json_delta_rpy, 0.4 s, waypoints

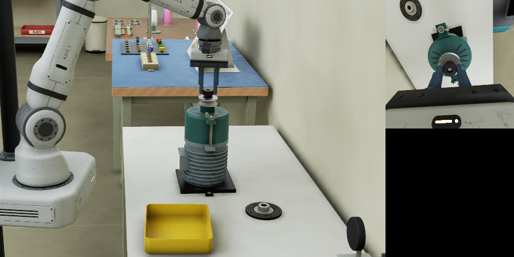R 498 250 1022, 0 0 -100, -100 -2 0, 30. Base. Camera 558 -1609 1531, -5 95 -32, 100 6 3

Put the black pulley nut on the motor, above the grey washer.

{"arm": {"position": {"x": 0.5, "y": -0.9, "z": -1.3}, "rotation": {"roll": 0.0, "pitch": 0.0, "yaw": -46.7}, "grip": 0.37}, "base": {"forward": -0.1, "left": 0.0, "turn_left": 0.0}}
